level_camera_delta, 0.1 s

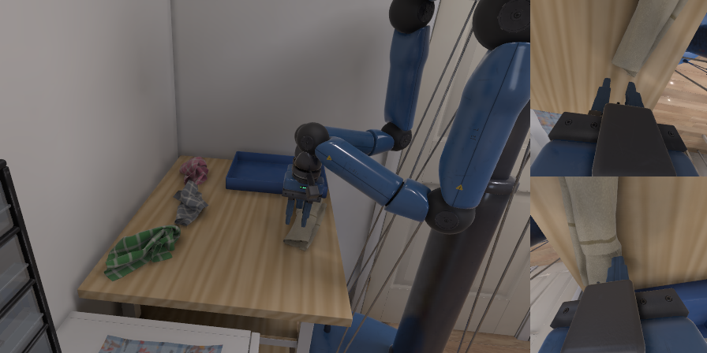R 144 555 951, 0 100 0, -99 0 11, 0. L 112 492 761, -7 100 1, 99 7 -10, 30. Base. Camera 583, 3 44 90, 100 -6 0

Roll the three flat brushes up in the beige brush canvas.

R495501501500500500500 L500500500 B500500500
